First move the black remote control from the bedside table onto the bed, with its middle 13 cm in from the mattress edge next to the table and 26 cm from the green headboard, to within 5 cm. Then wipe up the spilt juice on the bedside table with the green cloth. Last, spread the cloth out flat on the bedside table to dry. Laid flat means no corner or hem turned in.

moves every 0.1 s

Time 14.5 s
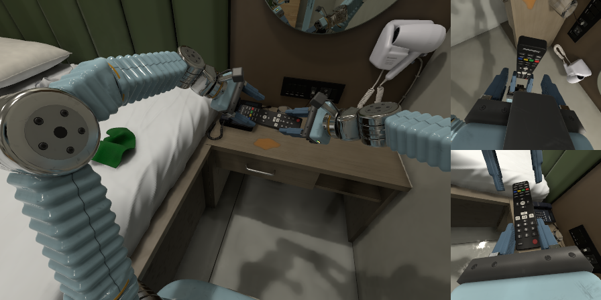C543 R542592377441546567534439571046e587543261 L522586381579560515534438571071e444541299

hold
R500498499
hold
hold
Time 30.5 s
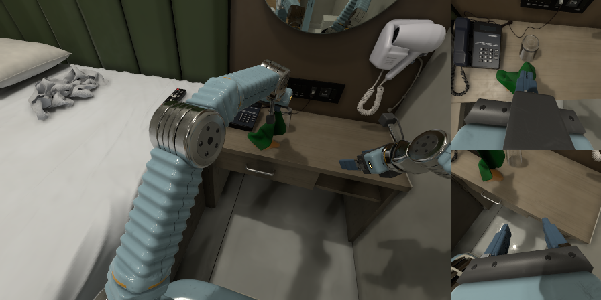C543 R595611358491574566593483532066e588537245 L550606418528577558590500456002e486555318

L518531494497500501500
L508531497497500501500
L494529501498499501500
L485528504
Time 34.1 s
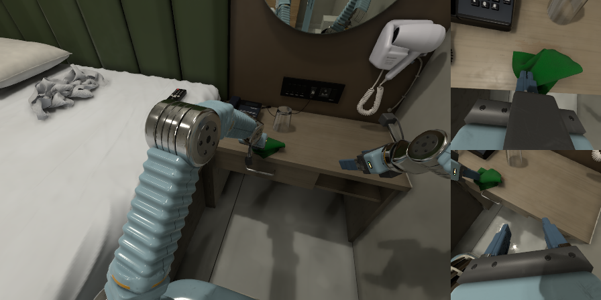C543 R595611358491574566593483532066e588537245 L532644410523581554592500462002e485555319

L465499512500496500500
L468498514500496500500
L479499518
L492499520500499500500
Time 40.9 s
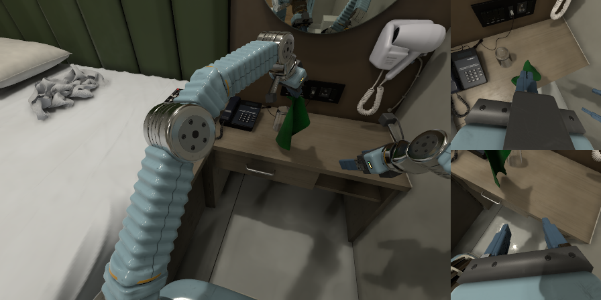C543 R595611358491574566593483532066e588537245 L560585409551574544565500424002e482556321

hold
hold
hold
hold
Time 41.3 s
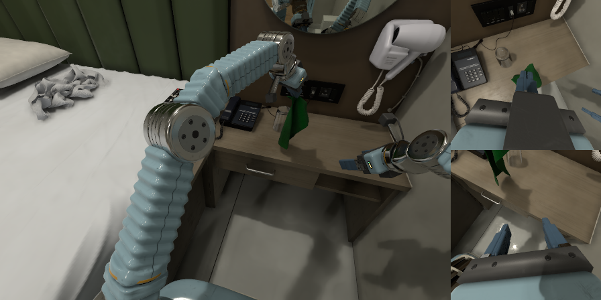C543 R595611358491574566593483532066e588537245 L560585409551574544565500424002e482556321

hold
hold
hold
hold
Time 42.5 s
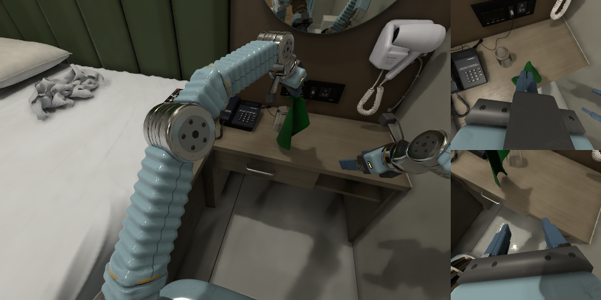C543 R595611358491574566593483532066e588537245 L560585409551574544565500424002e482556321

hold
hold
hold
hold
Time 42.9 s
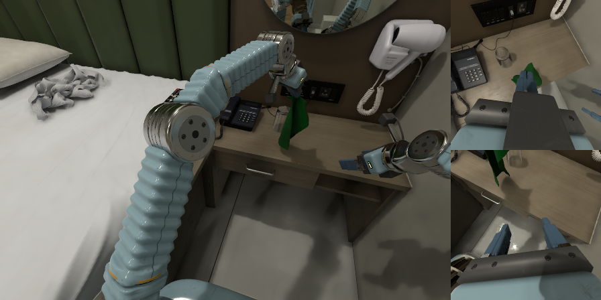C543 R595611358491574566593483532066e588537245 L560585409551574544565500424002e482556321

hold
hold
hold
hold
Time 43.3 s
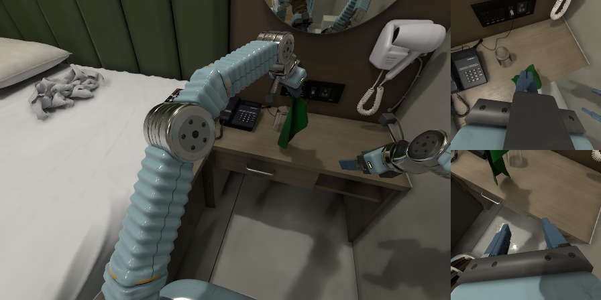C543 R595611358491574566593483532066e588537245 L560585409551574544565500424002e482556321

hold
hold
hold
hold
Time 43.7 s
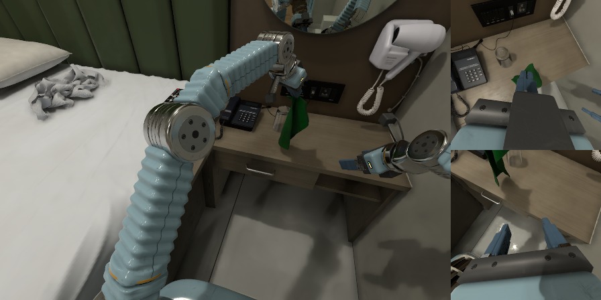C543 R595611358491574566593483532066e588537245 L560585409551574544565500424002e482556321

hold
hold
hold
hold
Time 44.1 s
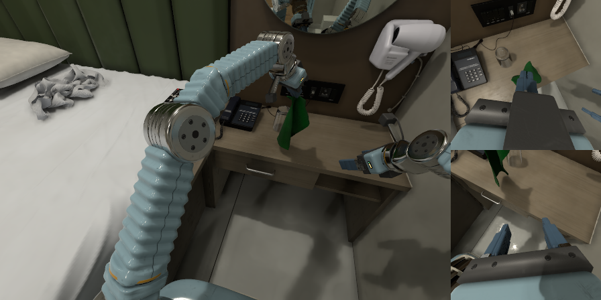C543 R595611358491574566593483532066e588537245 L560585409551574544565500424002e482556321

hold
hold
hold
hold
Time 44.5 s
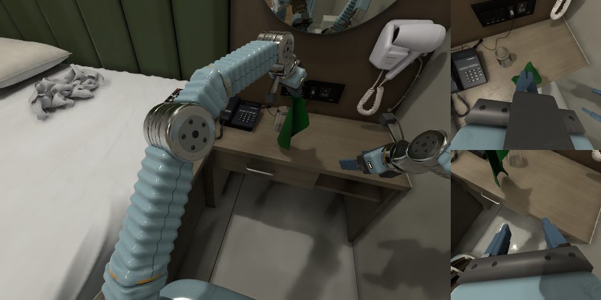C543 R595611358491574566593483532066e588537245 L560585409551574544565500424002e482556321

hold
hold
hold
hold
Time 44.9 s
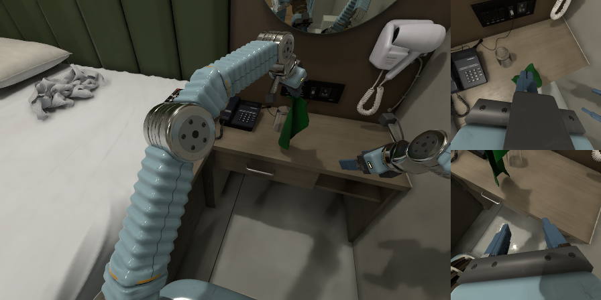C543 R595611358491574566593483532066e588537245 L560585409551574544565500424002e482556321

hold
hold
hold
hold
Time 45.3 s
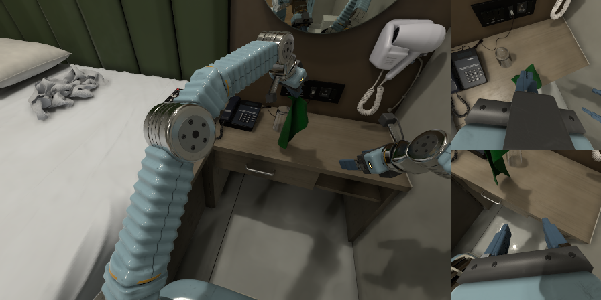C543 R595611358491574566593483532066e588537245 L560585409551574544565500424002e482556321

R494503506501498501500
R487509514503496502500
R478518524506493504500
R470524532509489505500
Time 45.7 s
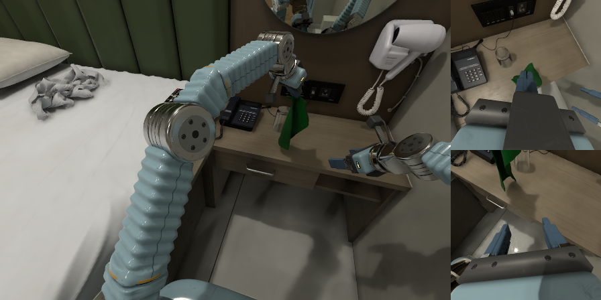C543 R588616365483570569591484538066e589539250 L560585409551574544565500424002e482556321

R466528537510488505500
R465528538510488506497
R464527538510488506497
R466526537510488506500
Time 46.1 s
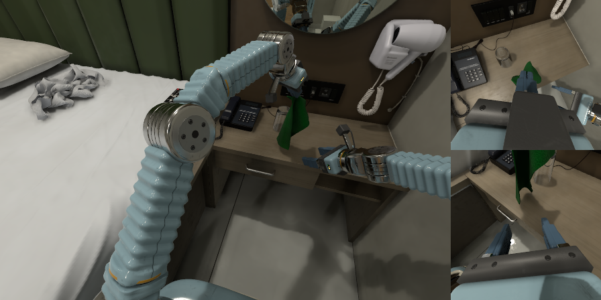C543 R574629380466559573585485551063e602551267 L560585409551574544565500424002e482556321

R468522536509489506500
R472517535508492505500
R475510533505495503500
R479505530503498501500
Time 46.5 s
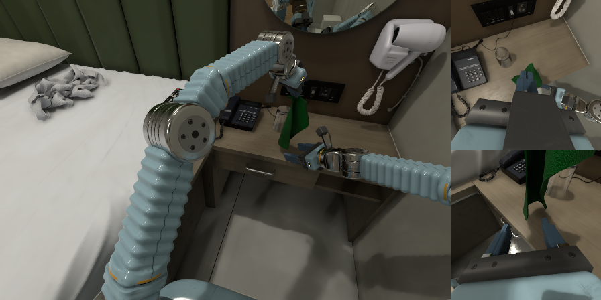C543 R563636394455551573580486559063e610569281 L560585409551574544565500424002e481556321

R481501528
R483500527
R486499521
R490498514
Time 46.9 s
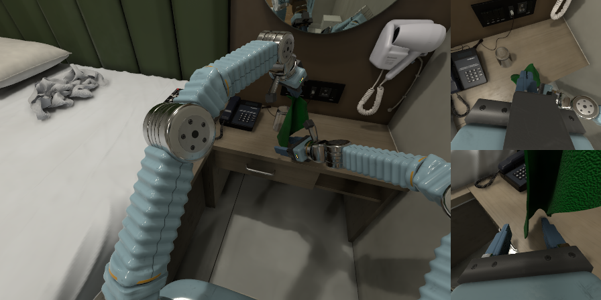C543 R554639406455550574580485558063e600574292 L558587410551574544565500424002e479558323

R495498507
hold
hold
R500498499500500500460
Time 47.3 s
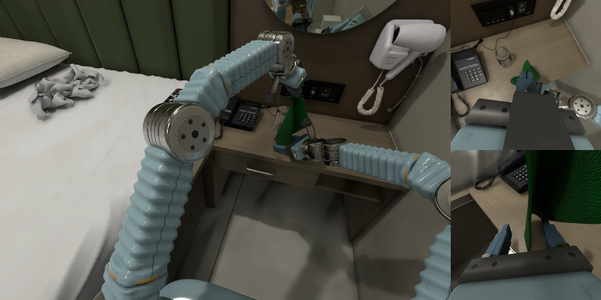C543 R556637405455550574580485558063e602572292 L560585409551574544565500424002e482556321

R500498500500500500460
R500498500500500500460
R499498499500500500460
R499498499500500500470
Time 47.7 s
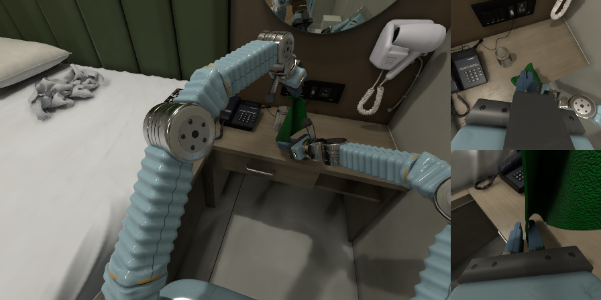C543 R556636405455550574580485559009e601572292 L560585409551574544565500424002e482556321

hold
hold
hold
hold
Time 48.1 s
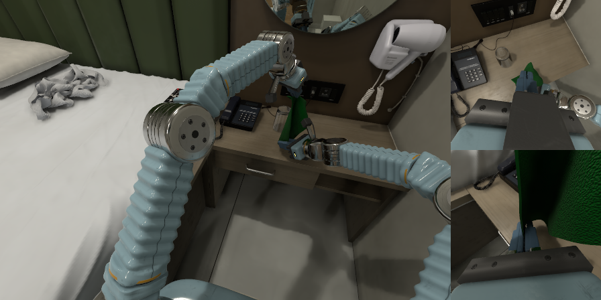C543 R556636405455550574580485559007e601572292 L560585409551574544565500424002e482556321

hold
hold
hold
hold
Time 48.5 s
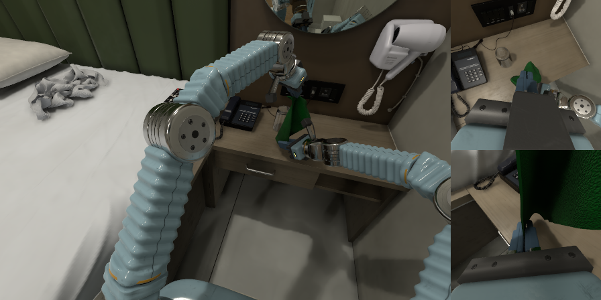C543 R556636405455550574580485559007e601572292 L560585409551574544565500424002e482556321

hold
hold
hold
hold
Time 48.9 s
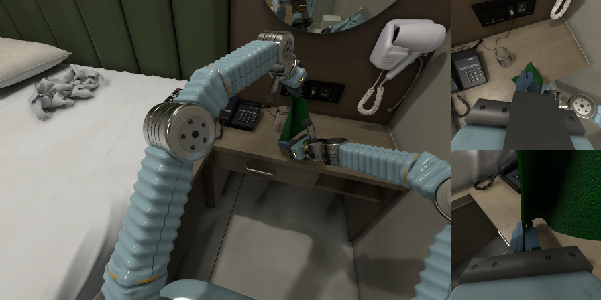C543 R556636405455550574580485559007e601572292 L560585409551574544565500424002e482556321

hold
hold
hold
hold
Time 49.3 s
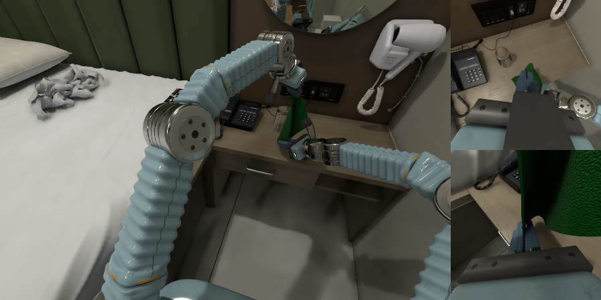C543 R556636405455550574580485559007e601572292 L560585409551574544565500424002e482556321

hold
hold
hold
hold
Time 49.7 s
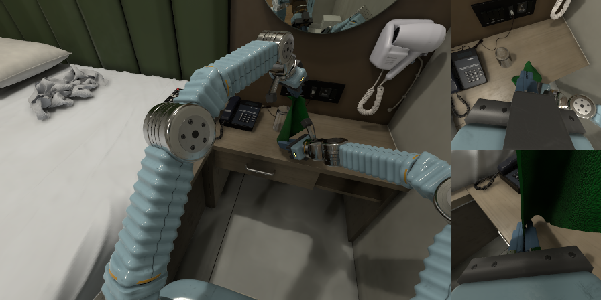C543 R556636405455550574580485559007e601572292 L560585409551574544565500424002e482556321

hold
hold
hold
hold
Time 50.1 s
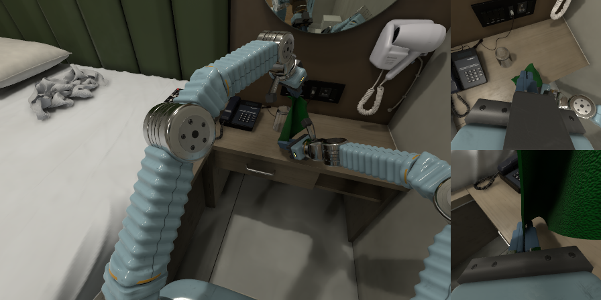C543 R556636405455550574580485559007e601572292 L560585409551574544565500424002e482556321

hold
hold
hold
hold
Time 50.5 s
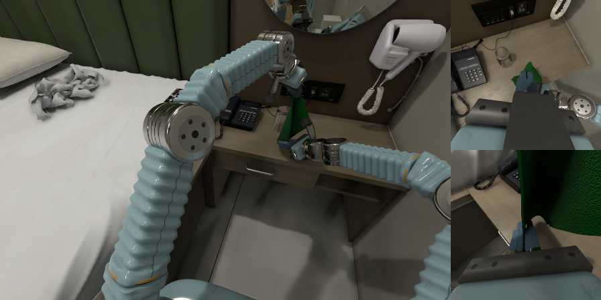C543 R556636405455550574580485559007e601572292 L560585409551574544565500424002e482556321

hold
hold
hold
hold
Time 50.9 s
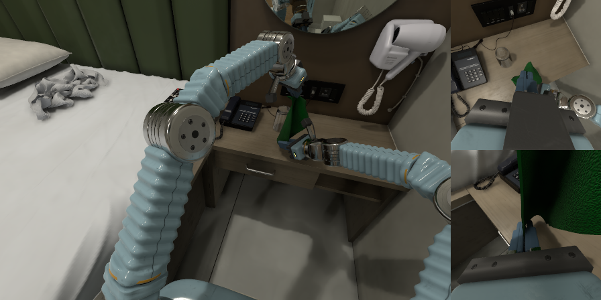C543 R556636405455550574580485559007e601572292 L560585409551574544565500424002e482556321

hold
hold
hold
hold
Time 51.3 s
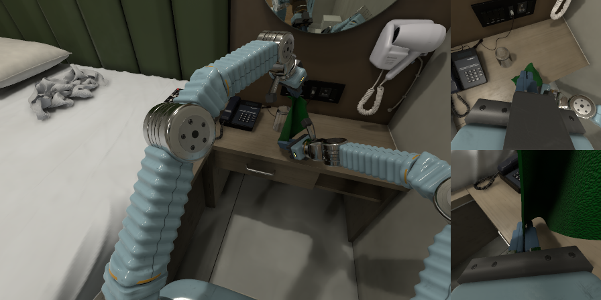C543 R556636405455550574580485559007e601572292 L560585409551574544565500424002e482556321

hold
hold
hold
hold
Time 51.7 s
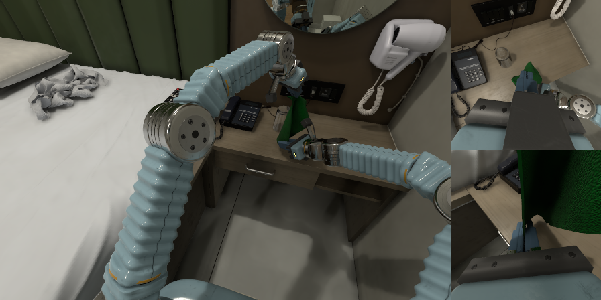C543 R556636405455550574580485559007e601572292 L560585409551574544565500424002e482556321

hold
hold
hold
hold
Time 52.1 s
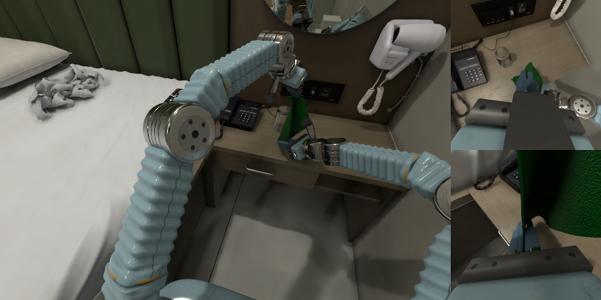C543 R556636405455550574580485559007e601572292 L560585409551574544565500424002e482556321

hold
hold
hold
hold
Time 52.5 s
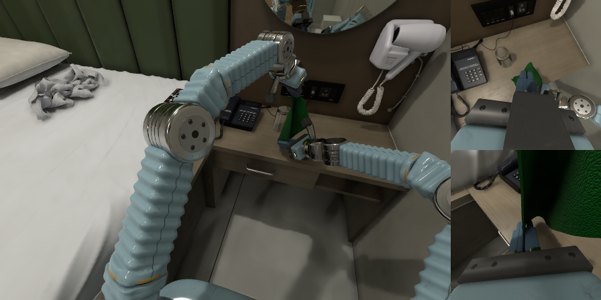C543 R556636405455550574580485559007e601572292 L560585409551574544565500424002e482556321

hold
hold
hold
hold
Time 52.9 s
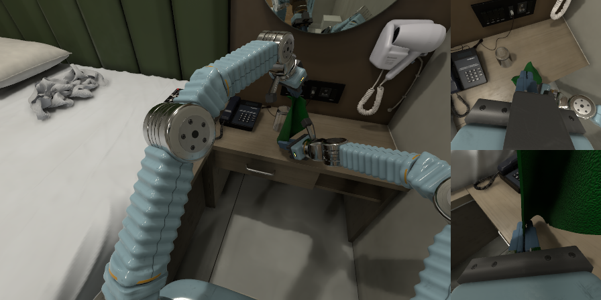C543 R556636405455550574580485559007e601572292 L560585409551574544565500424002e482556321

hold
hold
R510496500501501496500 L501499500501500499500
R521492500502502491500 L504499503502499497500
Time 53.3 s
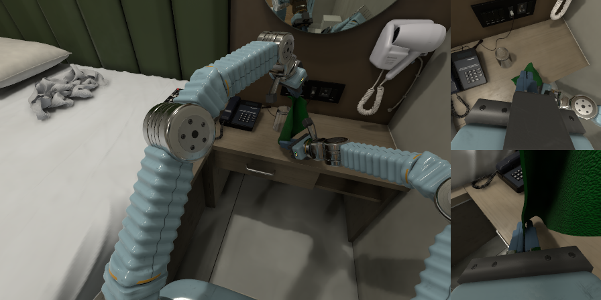C543 R556638407458551575580482558007e598573293 L558587411551573544565500424002e479558323

R537486501503503484500 L507499506504498496500
R549482501504504479500 L510499508506497494500
R557479502504505477500 L511499509507497493500
R559478502504505476500 L512499509507497493500
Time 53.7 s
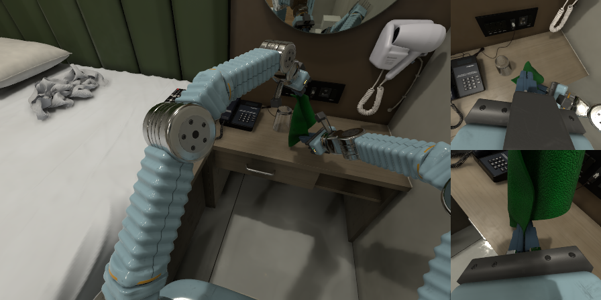C543 R576630406474556579575460553007e596562288 L564586412554567551568501427002e482556321

R560477502504505475500 L512500509507497493500
R559477502504506475500 L514502508507497493500
R556475503505506476500 L517508508506497493500
R553474505505505477500 L521514507506497494500
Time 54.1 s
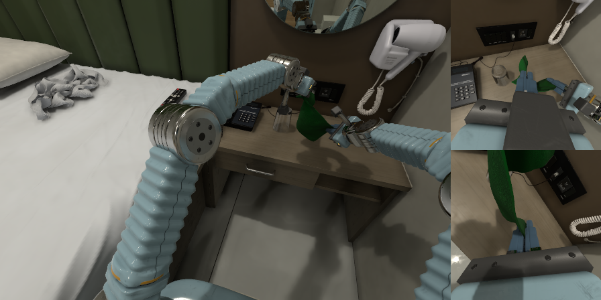C543 R597623409499555583561434545007e588559287 L568589418558556559571500430002e481559323

R552472506504505477500 L524518506506497494500
R550471507504505477500 L525519505507497494500
R547472508504505478500 L525521506507497494500
R545475510505504479500 L525521508506497494500
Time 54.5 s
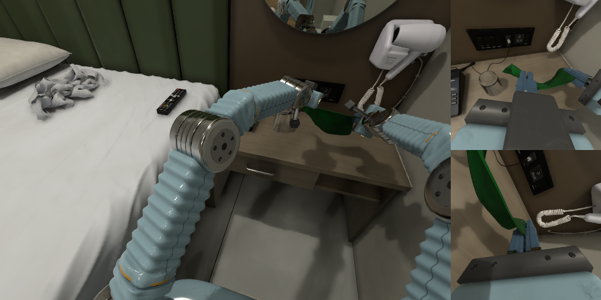C543 R621610411520548586539416537007e586556287 L581596419559546566574501433002e493561321

R537484518506503484500 L521518516506498494500
R529494526506503489500 L518515525506499494500
R519504532507502493500 L513514531506500495500
R512510531507501496500 L509514530506500495500
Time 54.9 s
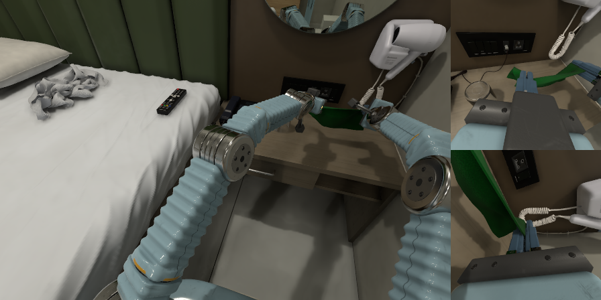C543 R634608422531535588525407528007e587566296 L590604430562535570575500434002e501574327

R507517519505500498500 L504518519
R500522503 L499521504
R495524487497500501500 L495522488498500502500
R492525477492500503500 L492523478493500506500
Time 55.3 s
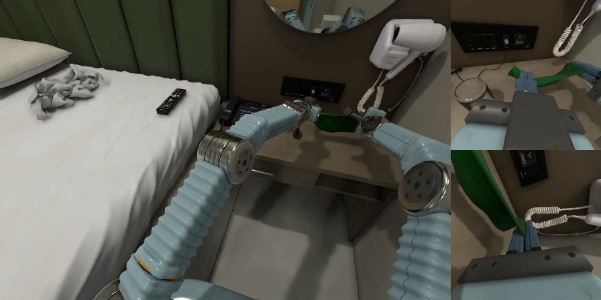C543 R633618422531535588524407528007e591572298 L590614430562535571575500434002e502579329

R489525469486500505500 L489522472489499510500
R488525465483500507500 L489522469486500512500
R488524464484500507500 L489522468486500513500
R490525466486500505500 L490523469487500512500
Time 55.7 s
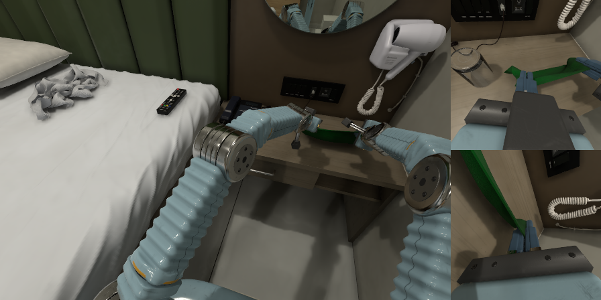C543 R629628409528555579531417546007e587564294 L586624418554556562575500434002e501571324

R491526468490500503500 L491525471489500510500
R491525472494500502500 L491526474490500508500
R492522476 L492526478492500507500
R494518480498500501500 L493525482494500506500
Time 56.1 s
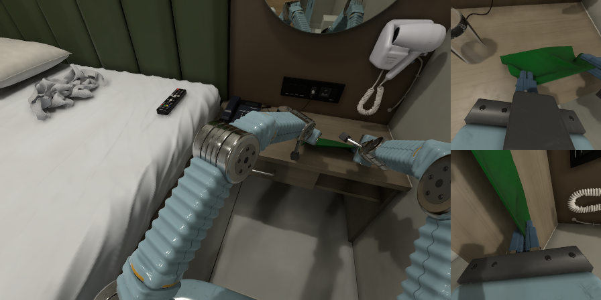C543 R626638398526561575533421552007e587560290 L583635408548569554575500434002e502568321

R495514484 L494524485495500505500
R496510488 L495522488496500504500
R498506491 L496517492
R498504494 L497511495499500502500
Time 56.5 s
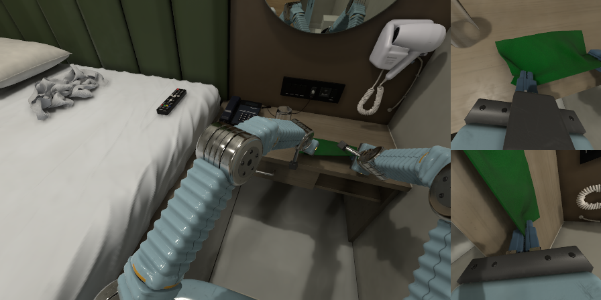C543 R624643394526562574533422553007e590559288 L582643404545573551575500434002e503568320

R499501496 L498505497
hold
hold
hold
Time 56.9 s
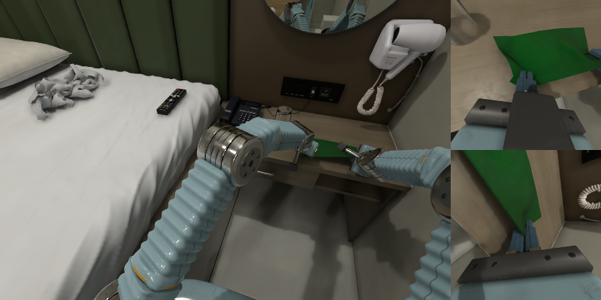C543 R624644393526562574533422553007e590559288 L582644403544574551575500434002e504568320

hold
hold
hold
hold
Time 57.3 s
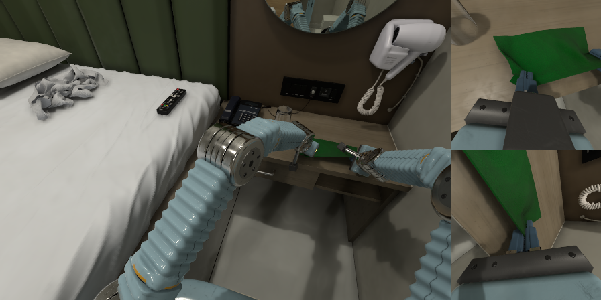C543 R624644393526562574533422553007e590559288 L582644403544574551575500434002e504568320

hold
hold
hold
hold
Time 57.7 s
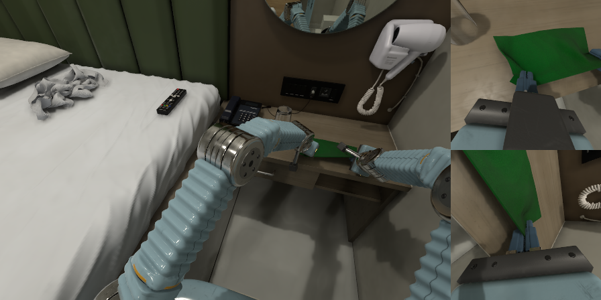C543 R624644393526562574533422553007e590559288 L582644403544574551575500434002e504568320

hold
hold
hold
hold
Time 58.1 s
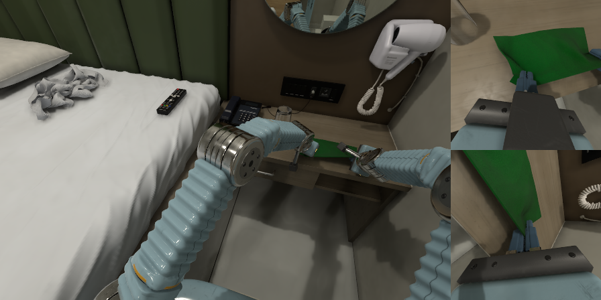C543 R624644393526562574533422553007e590559288 L582644403544574551575500434002e504568320

hold
R501498500500500500510 L496499502500500500522
R501498500500500500509 L494499502500500500536
L493498502
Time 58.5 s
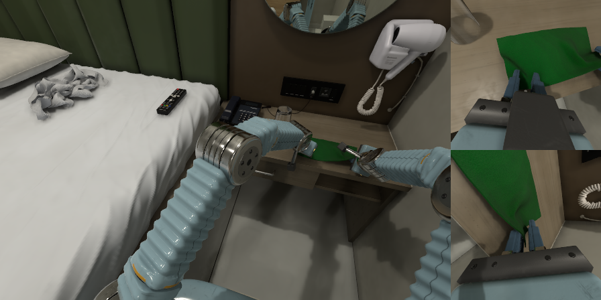C543 R624643393526562574533422553016e590559288 L580645403544574551576500434035e503568321

R499498499 L493497502
R498496495 L493497502500500500500
R498493490500500500506 L495497501
R497488483 L496492499
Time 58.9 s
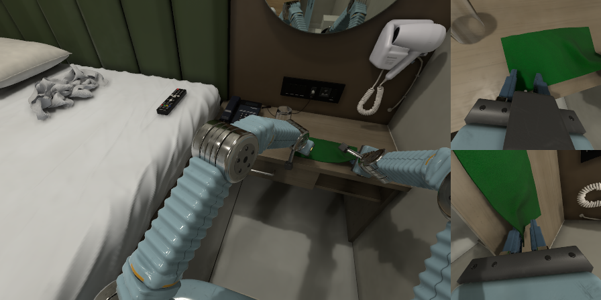C543 R624642390526562574533422553022e590557286 L578644404544574551576500434038e502567321

R496483479499500501516 L496486497500500500503
R494473479497499505500 L490476495
R492463482495499508514 L482470494499500501505
R490456484493499510500e482480481 L470467495499499501500
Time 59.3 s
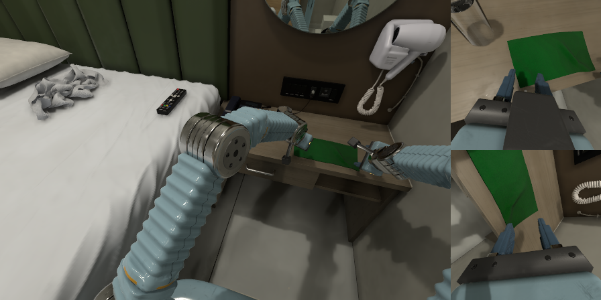C543 R621631382520567572539427557050e587549277 L573635402543575550576500435044e497562319

R489455486493498510500e485483483 L461468496498499501503
R493462488494499509500e490489487 L455468497498499501500
R494472493495499507500e494494493 L454468497498499502503
R497485496 L454468498498499502500
